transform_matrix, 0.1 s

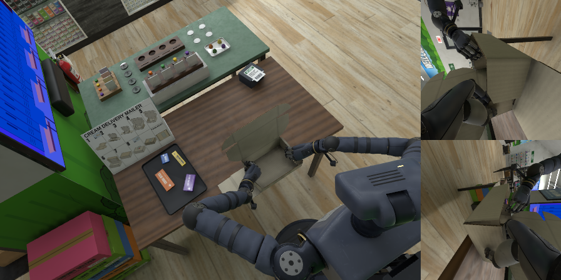R 481 -149 843, 67 4 -74, -2 100 3, 8, tips 16 40 122, 20 62 124, 4 63 124, -12 64 121, -27 64 110. L 527 93 865, 80 -1 -60, 1 100 0, 0, tips 15 -39 124, 22 -51 126, 4 -51 125, -13 -46 120, -28 -49 109. Base. Camera 67 301 2111, 50 -9 -86, -49 -85 -19
right matrix: -0.743 -0.023 0.669 0.481 0.004 0.999 0.039 -0.149 -0.670 0.032 -0.742 0.843; gripper: 0.008; thumb: 0.016 0.040 0.122; index: 0.020 0.062 0.124; middle: 0.004 0.063 0.124; ring: -0.012 0.064 0.121; little: -0.027 0.064 0.110
left matrix: -0.603 0.010 0.798 0.527 0.004 1.000 -0.010 0.093 -0.798 -0.003 -0.603 0.865; gripper: 0.000; thumb: 0.015 -0.039 0.124; index: 0.022 -0.051 0.126; middle: 0.004 -0.051 0.125; ring: -0.013 -0.046 0.120; little: -0.028 -0.049 0.109
base: 0.000 0.000 0.000

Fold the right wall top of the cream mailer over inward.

right matrix: -0.742 -0.067 0.667 0.488 -0.049 0.998 0.045 -0.145 -0.668 0.000 -0.744 0.833; gripper: 0.000; thumb: 0.019 0.063 0.112; index: 0.020 0.051 0.121; middle: 0.005 0.058 0.123; ring: -0.012 0.063 0.121; little: -0.027 0.063 0.110
left matrix: -0.628 0.010 0.778 0.525 0.006 1.000 -0.008 0.096 -0.778 0.000 -0.628 0.854; thumb: 0.019 -0.069 0.109; index: 0.019 -0.032 0.117; middle: 0.004 -0.043 0.120; ring: -0.013 -0.047 0.122; little: -0.027 -0.049 0.109
